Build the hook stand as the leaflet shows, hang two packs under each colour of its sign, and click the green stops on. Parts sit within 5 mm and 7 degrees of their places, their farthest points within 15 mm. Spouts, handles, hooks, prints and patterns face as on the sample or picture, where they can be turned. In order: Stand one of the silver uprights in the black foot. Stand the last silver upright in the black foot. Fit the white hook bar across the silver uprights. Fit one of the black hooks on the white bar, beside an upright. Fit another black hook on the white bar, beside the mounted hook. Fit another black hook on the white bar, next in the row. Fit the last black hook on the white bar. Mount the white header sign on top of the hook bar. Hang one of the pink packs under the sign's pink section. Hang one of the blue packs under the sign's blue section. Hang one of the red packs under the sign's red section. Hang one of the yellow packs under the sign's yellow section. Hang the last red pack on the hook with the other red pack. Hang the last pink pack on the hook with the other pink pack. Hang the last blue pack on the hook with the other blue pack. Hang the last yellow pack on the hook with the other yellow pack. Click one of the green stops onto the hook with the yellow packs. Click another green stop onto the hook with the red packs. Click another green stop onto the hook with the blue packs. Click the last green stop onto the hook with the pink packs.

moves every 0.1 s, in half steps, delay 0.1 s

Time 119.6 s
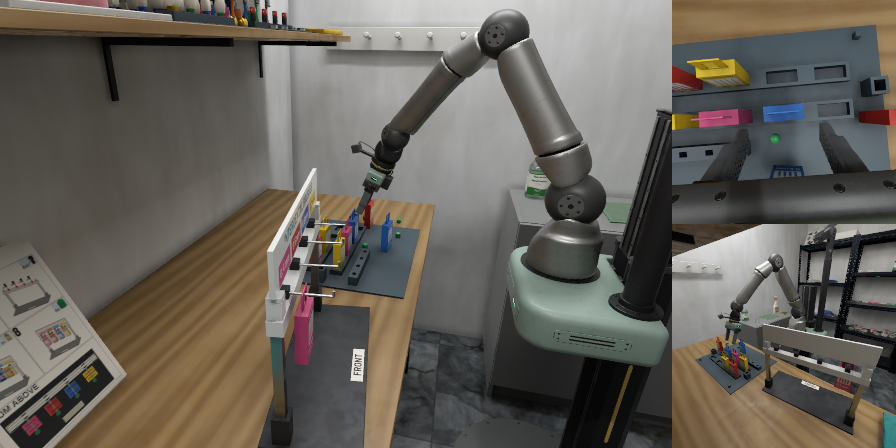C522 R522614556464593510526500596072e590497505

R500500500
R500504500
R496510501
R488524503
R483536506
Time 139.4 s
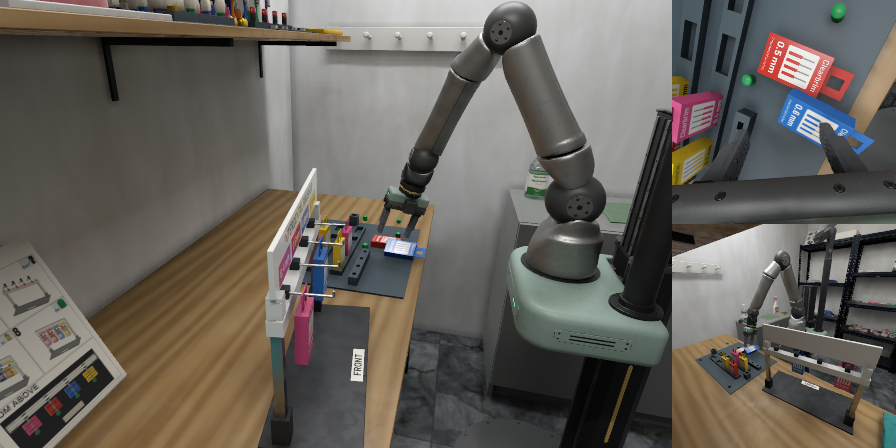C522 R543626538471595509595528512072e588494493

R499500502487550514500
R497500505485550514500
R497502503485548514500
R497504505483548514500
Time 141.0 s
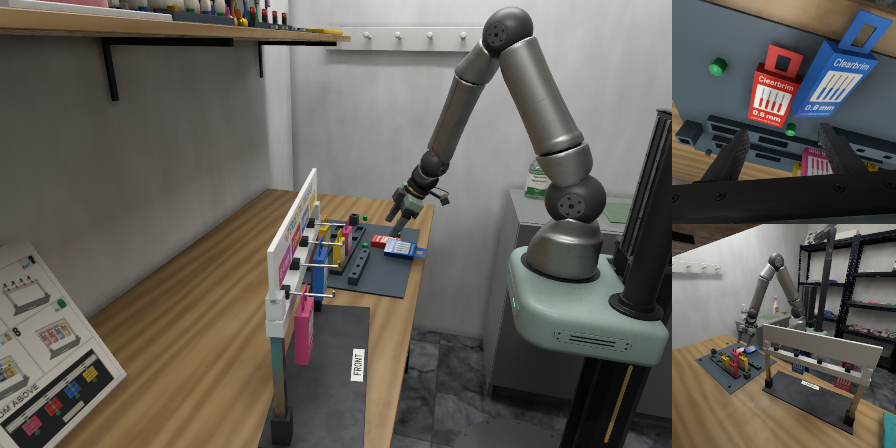C522 R542627551455588515499516401072e592496505

R490514527482538509500
R488518517485530508500
R490516511489520507500
R494510508495512503500
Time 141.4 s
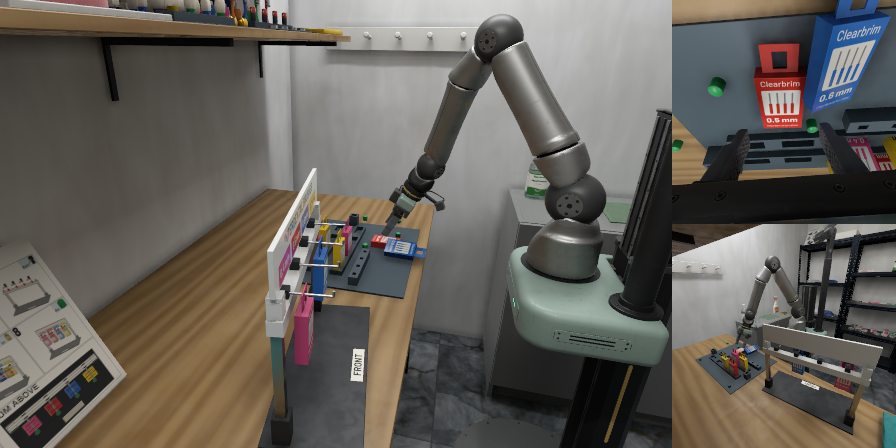C522 R540630556453587515472502404072e589499510

R499504502
hold
hold
hold
R494510501
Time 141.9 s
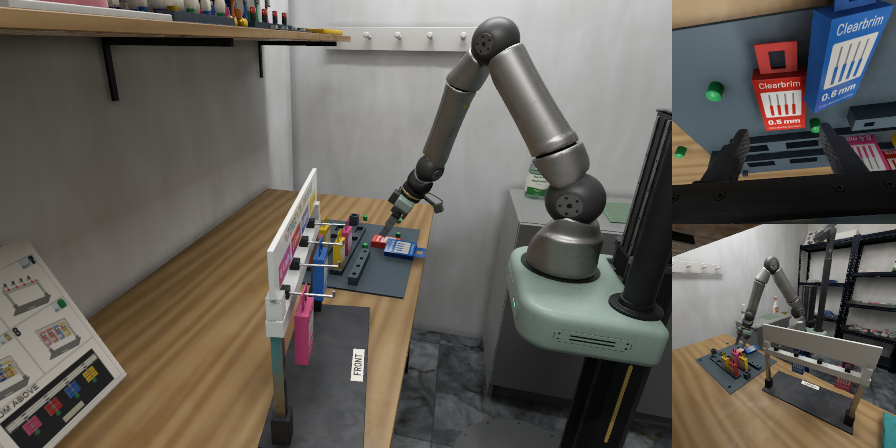C522 R540631557453587516469500405072e588500511

R490524502
R483538504498500500500
R477544508
R479540507
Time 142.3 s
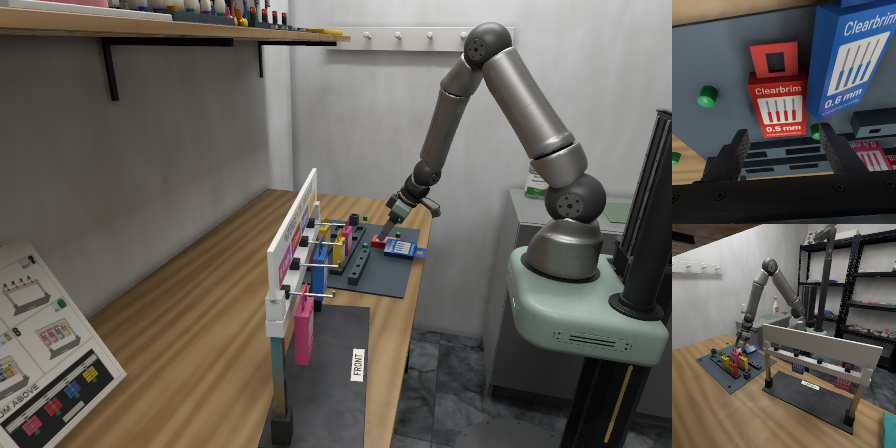C522 R538636557453587515469500405072e584503513

R484528504500500500477
R492512502
hold
R500500500502500501496
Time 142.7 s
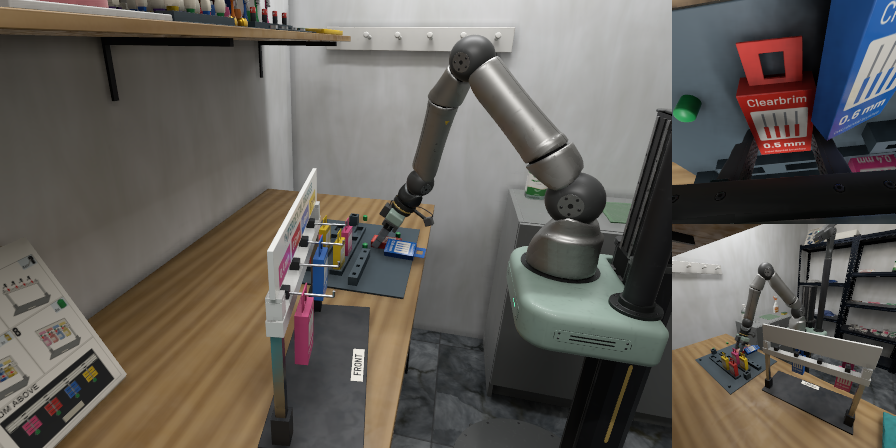C522 R534642558453587515469499405052e578509516

hold
hold
hold
hold
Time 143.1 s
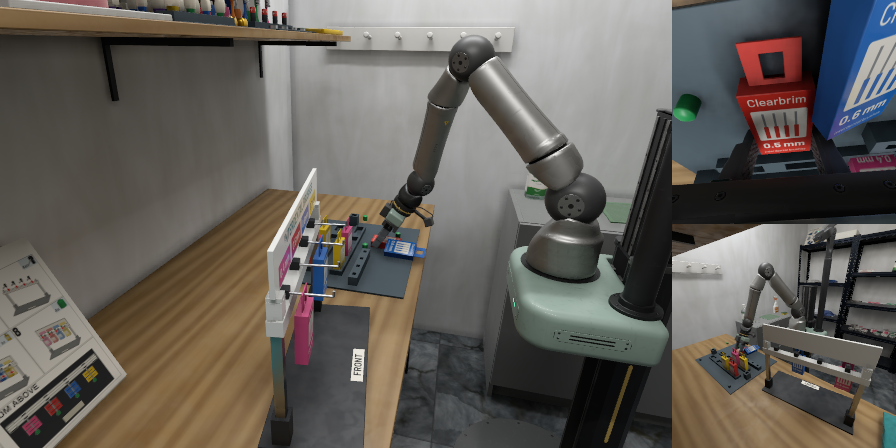C522 R534642558452587515469500405051e578509515

R500500502
R502500510
R504496517500500500500
R504488517
R503478512
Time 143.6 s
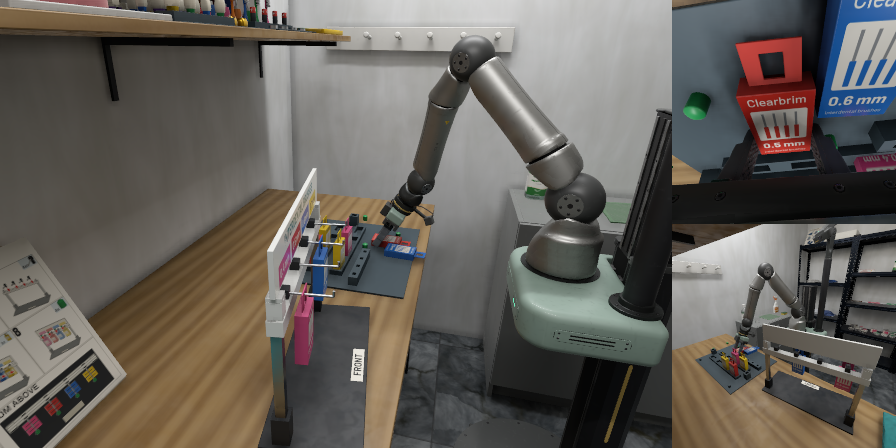C522 R535642561453587515469500405051e578509516

R499460504
R495442497500496502500
R484424483501488506500e545458466
R472414470502480508500e545456456
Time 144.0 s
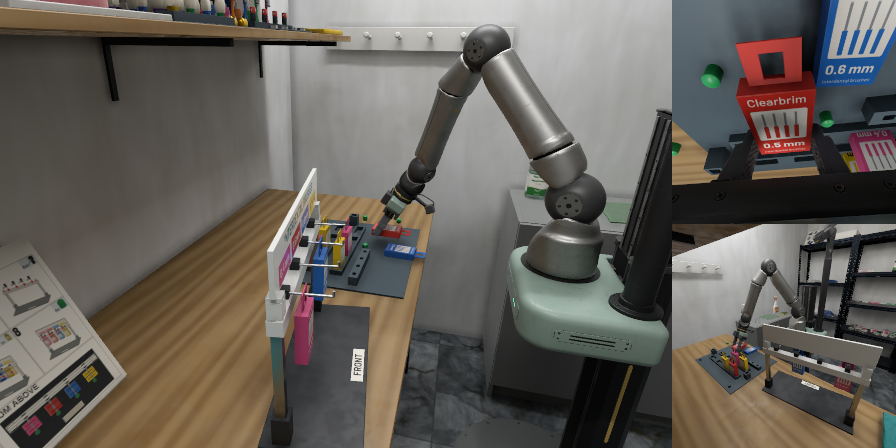C522 R534631561451586515471500404051e585503515

R460412456503472512500
R452414448503464514500
R446420441506460515500
R443424438508460517500
